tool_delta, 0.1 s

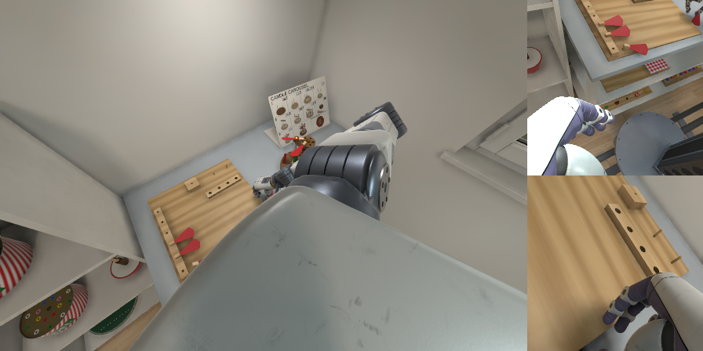R -5 746 406, 2 100 -1, -93 2 37, 24, tips 15 27 125, 24 67 126, 6 67 125, -10 40 66, -21 39 60. L -262 513 -301, 68 74 1, 41 -37 -83, 96, tips 15 12 123, 21 -106 124, 4 -106 125, -13 -107 122, -28 -104 102. Base. Head -58 55. Camera 1550, 0 82 57, 100 0 0

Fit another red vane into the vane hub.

R496498489505503533499t500500500i500500500m500500500l500500500 L500500500 E500500
